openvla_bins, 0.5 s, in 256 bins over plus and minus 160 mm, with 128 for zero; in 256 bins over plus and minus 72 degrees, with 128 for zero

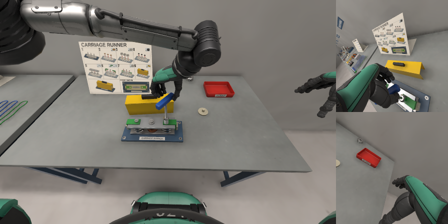R 488 -38 384, 1 65 76, 17 -75 64, 96, tips 15 -12 123, 21 106 124, 4 106 125, -13 107 122, -28 104 102. L 3 -65 420, 0 65 76, 77 48 -41, 36, tips 14 -21 124, 21 -72 125, 4 -72 125, -13 -73 122, -28 -75 109. Base. Camera 1290, 0 -65 -76

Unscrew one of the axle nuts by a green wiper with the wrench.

128 128 128 128 128 128 255 128 128 128 128 128 128 128 128 128 128 128 128 128 128 128 95 114 139 128 137 137 138 129 136 128 128 122 128 128 122 128 128 122 128 128 122 128 128 128 128
